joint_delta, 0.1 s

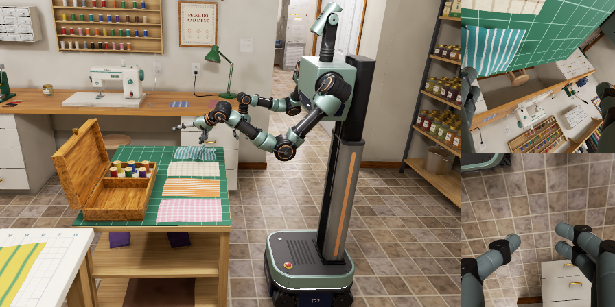R joints -6 38 116 39 -104 20, 381 -369 815, 0 0 -100, 100 -7 0, 38, tips 0 -28 146, 12 27 147, -12 27 147. L joints 30 -4 96 25 -82 -160, 678 103 1002, 62 -48 -62, 78 37 50, 126, tips 0 75 145, 12 -74 147, -12 -74 147. Torso joints 699. Base. Camera 601 1663 1582, -7 -92 -40, -100 6 3

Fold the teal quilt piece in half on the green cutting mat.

R500500500500500500499t500500499i500501500m500500500 L539496460471424489500 B500500500
